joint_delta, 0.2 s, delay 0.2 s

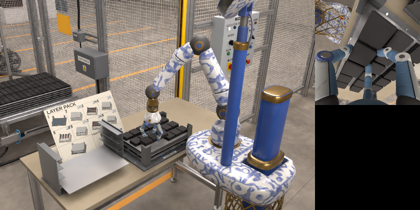R joints -11 24 25 123 -18 36 48, 374 203 914, 0 -1 -100, 100 1 0, 53, tips 0 -44 147, 24 17 145, -24 17 145. Torso joints 554. Base. Camera -696 1166 1773, 66 -62 -43, -68 -74 1

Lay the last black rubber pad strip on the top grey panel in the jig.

R498509499502498486502484t500517497i501488498m498489499 B500500500
